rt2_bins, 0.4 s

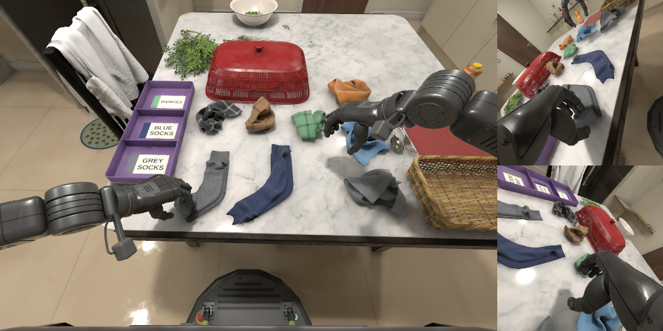R 463 -231 133, 0 0 -100, 82 57 0, 57, tips 15 11 124, 21 82 125, 4 83 125, -13 83 122, -27 85 109. L 316 176 49, 7 -8 -99, -69 72 -11, 34, tips 15 -22 124, 21 -71 126, 4 -71 125, -12 -72 121, -28 -74 110. Base. Head 0 52. Camera 106 0 561, 55 0 -84, 0 -100 0

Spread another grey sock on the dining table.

0 128 128 128 128 128 128 106 128 128 128 128 128 128 128 128 128 128 128 128 128 128 128 128 129 116 118 119 127 164 128 128 128 128 128 128 128 128 128 128 128 128 128 128 128 128 128 128 128 128
